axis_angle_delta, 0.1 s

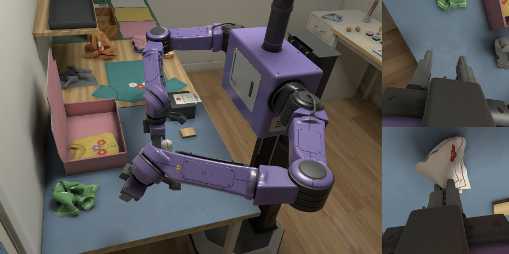R 434 1 84, 0 0 -100, -12 -99 0, 9. L 572 254 187, 24 -43 -87, -58 -79 23, 42. Base. Camera 631 825 896, -28 -71 -64, -95 31 7

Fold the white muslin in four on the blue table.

right position: 0.1 -0.3 0.3; rotation: -0.01 0.00 1.00 0.7; gripper: 0.5
left position: 0.0 0.0 0.0
base: 0.0 0.0 0.0
